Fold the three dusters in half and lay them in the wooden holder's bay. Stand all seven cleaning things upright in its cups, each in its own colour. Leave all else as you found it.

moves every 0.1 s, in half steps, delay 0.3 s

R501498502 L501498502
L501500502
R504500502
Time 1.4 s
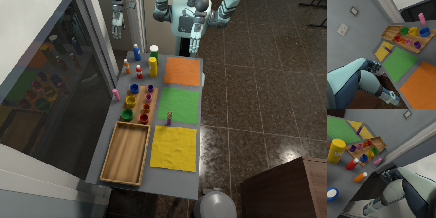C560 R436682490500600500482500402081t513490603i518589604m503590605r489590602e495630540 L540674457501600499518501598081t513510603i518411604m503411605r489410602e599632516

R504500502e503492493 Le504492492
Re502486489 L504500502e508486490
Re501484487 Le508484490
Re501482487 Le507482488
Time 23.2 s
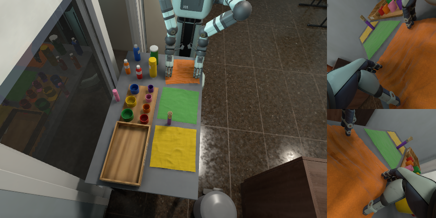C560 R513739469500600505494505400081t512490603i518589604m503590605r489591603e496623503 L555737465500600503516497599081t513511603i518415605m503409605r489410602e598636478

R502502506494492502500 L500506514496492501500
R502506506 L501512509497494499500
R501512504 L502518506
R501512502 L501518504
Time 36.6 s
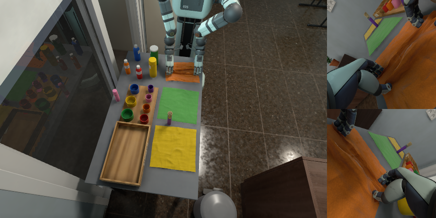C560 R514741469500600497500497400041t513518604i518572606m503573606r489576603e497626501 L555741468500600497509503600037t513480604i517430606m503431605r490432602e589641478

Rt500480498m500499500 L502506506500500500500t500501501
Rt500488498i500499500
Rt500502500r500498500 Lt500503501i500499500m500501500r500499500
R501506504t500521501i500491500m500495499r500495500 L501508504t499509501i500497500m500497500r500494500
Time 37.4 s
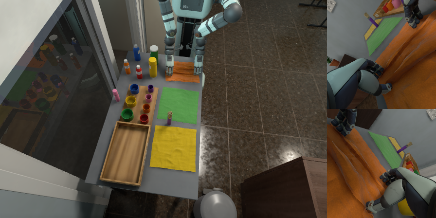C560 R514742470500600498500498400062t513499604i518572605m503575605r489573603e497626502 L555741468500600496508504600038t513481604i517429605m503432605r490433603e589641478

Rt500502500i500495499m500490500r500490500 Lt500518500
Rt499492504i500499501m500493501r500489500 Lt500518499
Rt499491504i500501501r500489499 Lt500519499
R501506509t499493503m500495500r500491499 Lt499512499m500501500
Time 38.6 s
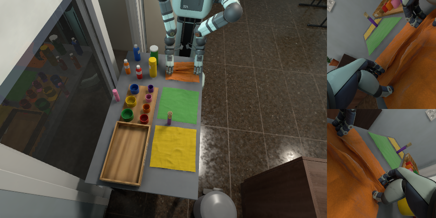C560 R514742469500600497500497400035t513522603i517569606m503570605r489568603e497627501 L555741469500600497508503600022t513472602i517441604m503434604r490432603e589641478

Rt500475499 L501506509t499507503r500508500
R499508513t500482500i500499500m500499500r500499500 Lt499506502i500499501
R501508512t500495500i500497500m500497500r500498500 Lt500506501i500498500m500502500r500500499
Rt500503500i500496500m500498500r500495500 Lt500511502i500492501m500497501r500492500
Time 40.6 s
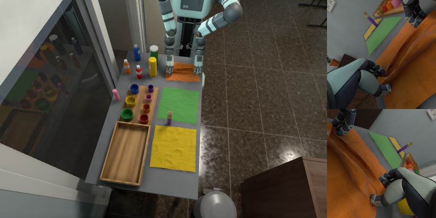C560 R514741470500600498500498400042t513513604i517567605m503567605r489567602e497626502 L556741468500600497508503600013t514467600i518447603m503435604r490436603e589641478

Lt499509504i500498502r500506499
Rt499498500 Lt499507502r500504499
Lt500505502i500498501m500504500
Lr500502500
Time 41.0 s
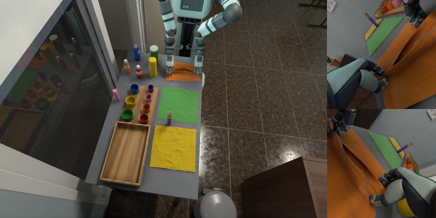C560 R514741470500600498500498400043t513512605i517567605m503567605r489567602e496626502 L556741468500600496508504600011t513468601i518449603m503439605r490445603e589641478

Lt500503501
hold
Rt499497500i500501500m500501500r500501500 Lt500504501i500499501
Rt499493500i500504500m500504500r500504500 Lt500506501i500496501m500501500r500497501
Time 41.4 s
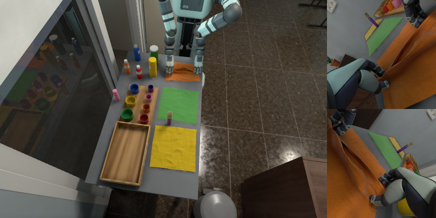C560 R514741470500600498500498400043t513512604i517567605m503567605r489567602e497626502 L556741468500600496509504600017t513472603i518447605m503439605r490448602e589641478

Rt499491500i500505500m500505500r500505500 Lt500513502i500489501m500495501r500489501
Rt499491500 Lt500519501i500482500m500490500r500482500
R499508506t499490500 Lt500520501i500482500m500489500r500486500
Rt499490500 Lt499522500i500486499m500489500r500489499
Rt499489500 Lt499521500i500494500m500492500
Lt499522500i500499500m500494500
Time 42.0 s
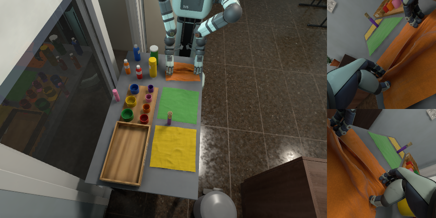C560 R514741469500600498500498400049t513510604i518572605m503572605r489572602e497626502 L556741468500600496508504600031t513478604i518435605m503434605r489435603e589641478

R500506510t499489499 Lt500521499
Lt500520499i500502500m500501500
Rt500488499i500501500m500501500r500501500 Lt500521498i500499500m500501500r500498500
Rt500484498i500505500m500505500r500505500 Lt500523497i500496500m500498500r500495500
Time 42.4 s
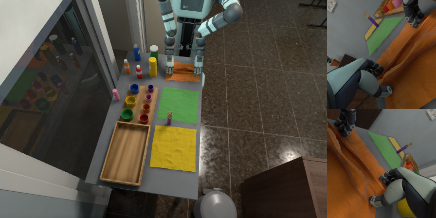C560 R514741469500600498500498400051t513509605i518572605m503572605r489572602e497626502 L556741467500600496508504600050t513488604i518426605m503424605r489427602e589640478

R500508510t500482498i500505500m500505500r500505500 Lt500521497
Li500497500
Rt500488498i500502500m500502500r500502500 Lt501500500i500496500m500497501r500497500
Rt500488497i500504500m500505500r500505500 L499506503t500492502i500494500m500494501r500494500
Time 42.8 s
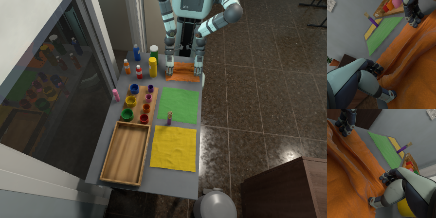C560 R514741469500600498500498400060t513503604i518575605m503575605r489575602e497626502 L556741468500600497508503600071t512507603i518425605m503423605r489424602e589641478

Rt500489497i500505500m500506500r500506500 Lt500490503i500493500m500493501
R499506503t501493498i500504500m500507500 Lt500492502i500497500m500493501
Rt501500500r500501500 Lt500492502i500501500m500493501r500499500
R499508498t500506502i500504500m500509500r500503500 L499508498t500496502i500498500m500490500r500497500
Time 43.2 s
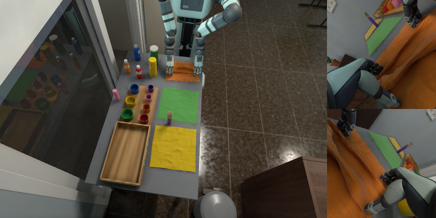C560 R514742470500600498500498400078t512489602i518579605m503579605r489580602e497627501 L556741468500600496508504600078t513510603i518419605m503421605r489419602e588641478

Rt500505502i500507499m500513500r500505500 Lt500499501i500495500m500486500r500495500
Rt500505502i500507498m500514500 Lm501485499
R501506497t500505502m500515500 L502508499m501489499
Ri500501500m500515499 L501506502
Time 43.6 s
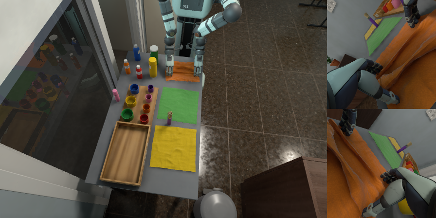C560 R514742470500600497500497400081t513487602i518584606m503581605r489584602e497627501 L555741469500600496508504600079t512508604i518415605m503417605r489415602e589641478

Rt500505502i500501500m500516499r500501500 L501506502t500499500i500497499m500503500r500498500
R501506497t500504501i500502499m500517497r500502500 Lt500500499m500506501
R500504500
Rm500495500 Lt500499500i500498499m499505501
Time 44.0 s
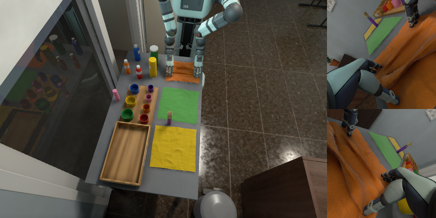C560 R514742470500600497500497400081t513488603i518588605m503587606r489588602e497627501 L555741468500600497508503600081t513509604i518414605m504404605r489412602e589641478

Rt500506502m500490502 L501506504m499506501
R498504501i500503499m500491502
Rt500507502 Lt501497501m499507501
R499506503m500496501 Lt501496501
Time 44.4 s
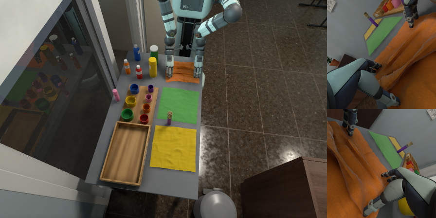C560 R514742470500600498500498400081t512487602i518587605m503596604r489590602e497627501 L555741468500600496509504600081t512511602i518412605m504406605r489410602e589641478

Rt501507502m500495501 L501508504t501495501i500497499m499507501
Rt501508502i501500500m500494501 Li500496499
Ri500499500m500493501 Lt501495501m500507501
R500506500 L501506502t501495501i500499499
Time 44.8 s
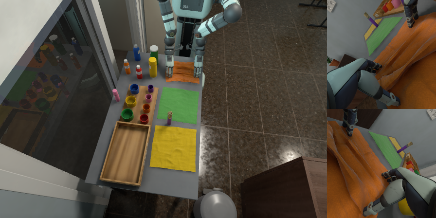C560 R514742470500600498500498400081t512488602i518590604m503594604r489590602e497627501 L555741468500600497509503600081t513510603i518413605m503409605r489410602e589641478

Rt501509503m500492502 Li500501500
Lt501496501m500507502
Rt501510503i500503499m500493502 Lt501497500
Rt501511503m500493501
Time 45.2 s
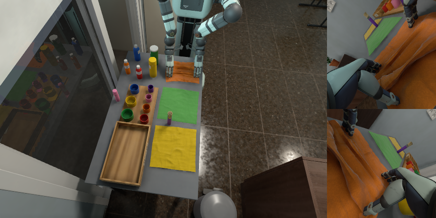C560 R514742470500600498501498400081t512488602i518587605m503592604r489590602e497627501 L556741468500600497509503600081t513509603i518411604m503409604r489410602e589641478

R499506503m500492501 L499508503
Rt501511503i500501500 Lt500498500m500507501
hold
Lt500497501
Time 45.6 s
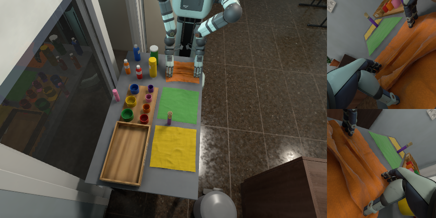C560 R514742470500600498501498400081t513489603i518589604m503591605r489590602e497627501 L556741468500600496509504600081t513509603i518411604m503410605r489410602e589641478

Rt501511503 L501506504
Rm500493502
Lm501506502
R499504503 L501508504
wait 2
Rt501508502 L499506503
hold
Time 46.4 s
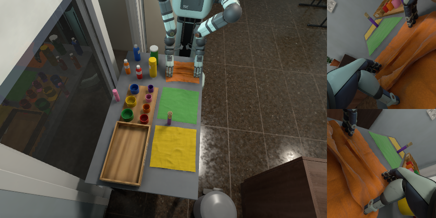C560 R514742470500600498501498400081t513492604i518589604m503589606r489590602e497627501 L555741468500600496508504600081t513509603i518411604m503410605r489410602e588641478

Rt501507501m500495500 Lm501506501
L501508504
Rt501505501m500496500
R501506502
Rm500497500 L501506504
R499506503t501504501m500498501
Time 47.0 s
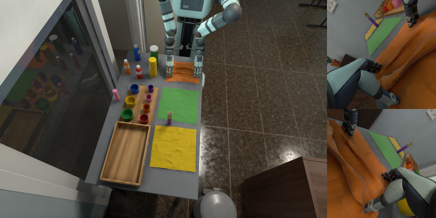C560 R514742470500600498501498400081t513492604i518589604m503588605r489590602e497627501 L556741468500600496508504600081t513509603i518411604m503411606r489410602e588641478

hold
Rm500499501 Lm501505500
hold
L501508504
Rm500500501 Lm500504501
Rt500503500m500501500
L499506503
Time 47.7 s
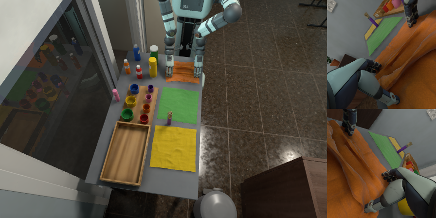C560 R514742470500600498501498400081t513492604i518589604m503588606r489590602e497627501 L556741468500600496508504600081t513509603i518411604m504411605r489410602e589641478

hold
hold
Rt501502500m500501500 L501508504
Rt501501500
Lm500504501
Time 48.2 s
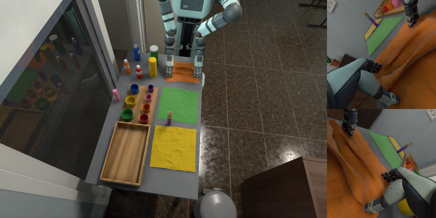C560 R514742470500600498501498400081t513493603i518589604m504589605r489590602e497627501 L556741468500600496508504600081t513508603i518411604m504411605r489410602e589641478

L499506503
Rm499502500
R501506502
Lt500498500m500503501
L501508504
Rm500503500
hold
Lt500497501
Rm500503500 Lm500504502
Rm500504500
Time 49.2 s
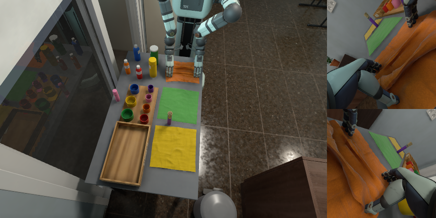C560 R514742470500600498501498400081t513492603i518589604m503589605r489590602e497627501 L555741468500600496508504600081t513508603i518411604m503411605r489410602e589641478

Lt500498500
hold
L501508502
Rm500504500 Lm501503500
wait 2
Rm500505499
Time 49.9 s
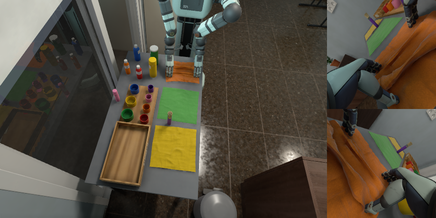C560 R514742470500600498500498400081t513493603i518589604m503589605r489590602e497627501 L555741468500600496509504600081t513508603i518411604m503411606r489410602e588641478

hold
hold
hold
Rt502502500
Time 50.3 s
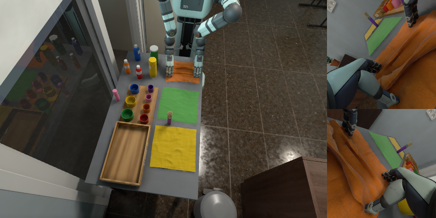C560 R514742470500600498500498400081t513492603i518589604m503592605r489590602e497627501 L556741468500600496508504600081t513508603i518411604m503411605r489410602e589641478

Rm499500500
hold
Rt502502501m500499501
Rm500498501
hold
Rm500498500 Lm500502501
Rt502502500m500497500
hold
Rm500497501
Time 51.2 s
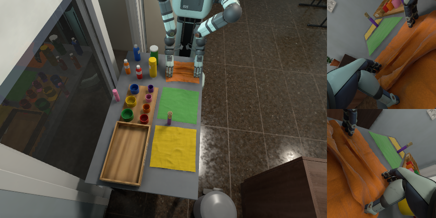C560 R514742470500600498501498400081t513492603i518589604m503592605r489590602e497627501 L556741468500600496508504600081t513508603i518411604m503411605r489410602e589641478

Rm500496501
hold
Rm500495501
hold
Rt502503501m499494501
hold
Lt501498500
Rt502503501m500494501
Lt501498501m500502502
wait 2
Rt502502500
Lm500501500
hold
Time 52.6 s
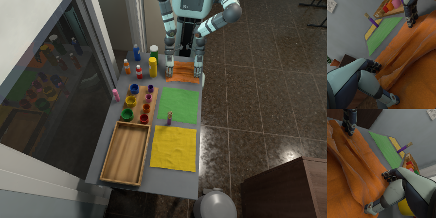C560 R514742470500600498501498400081t513491603i518589604m503590605r489590602e497627501 L555741468500600496509504600081t513508603i518411604m503411606r489410602e588641478

hold
Rm500494502 Lm500501500
Rt501502501 Lm500500501
hold
Lm500500501
Rt501502500m500495501
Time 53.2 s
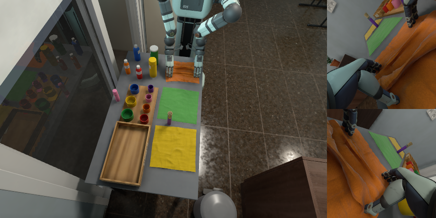C560 R514742470500600498501498400081t513492603i518589604m503590605r489590602e497627501 L555741468500600496509504600081t513508603i518411604m503411605r489410602e589641478

Lm500500499
Rt501502500
Rt500503501
hold
Rm500495500 Lt500498500m500500501
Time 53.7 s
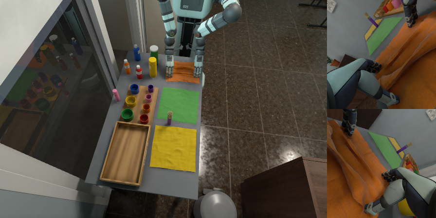C560 R514742470500600497501497400081t514492603i518589604m503589606r489590602e497627501 L556741468500600496509504600081t513508603i518411604m503411605r489410602e589641478

hold
hold
Rt500502500 Lt500498501
Rm501497501
Lm500500501
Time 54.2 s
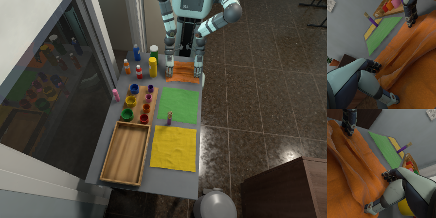C560 R514742470500600498500498400081t513492603i518589604m503589605r489590602e497627501 L556741468500600496509504600081t513508603i518411604m503410605r489410602e589641478

hold
Lt501498500
R501502502 L499504503
R501496502 L499498503
R501484502 L499488503
R501470504t499502502i500496501m500498500r501499500 L499476503t500497502i500502501m500501500
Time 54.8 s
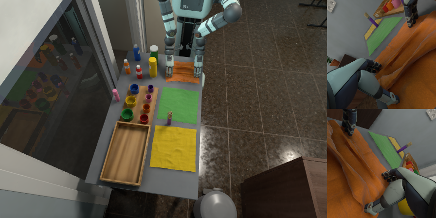C560 R514742470500600498500498400081t513492603i518589604m504589605r489590602e497627501 L556741468500600496508504600081t513508603i518411604m503410605r489410602e588641478

R500464507t499510502i500493501m499498499r501496500 L502466506t499490502i500509501m500504499r500504500
R502466513t499513501i500491501m499495499r500492500 L501466509t499487501i500512501m500507499r500508500
R502472518500502500500t500512500i500490500m500493499r500490500 L500472514t499488500i500513501m500509500r500510500
R502482525500504500500t500509500i500490500m500491500r500490500 L501480519500502500500t500492499i500511500m500510500r500510500
